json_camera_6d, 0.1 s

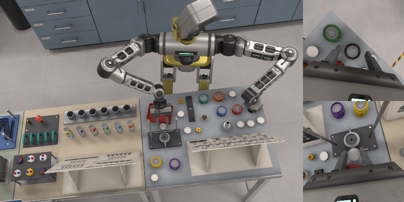R 62 135 1702, 12 89 44, -99 12 3, 39. L 570 16 1728, 42 21 89, 57 70 -43, 74. Base. Camera 1625, -8 -48 -88
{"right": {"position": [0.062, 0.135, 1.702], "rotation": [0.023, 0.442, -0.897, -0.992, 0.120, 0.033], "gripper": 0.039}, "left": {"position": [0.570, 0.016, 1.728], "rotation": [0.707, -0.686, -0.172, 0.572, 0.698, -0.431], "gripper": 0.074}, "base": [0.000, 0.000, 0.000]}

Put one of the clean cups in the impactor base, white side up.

{"right": {"position": [0.063, 0.138, 1.700], "rotation": [0.023, 0.442, -0.897, -0.992, 0.120, 0.033], "gripper": 0.029}, "left": {"position": [0.570, 0.017, 1.729], "rotation": [0.707, -0.686, -0.173, 0.572, 0.698, -0.431], "gripper": 0.074}, "base": [0.000, 0.000, 0.000]}
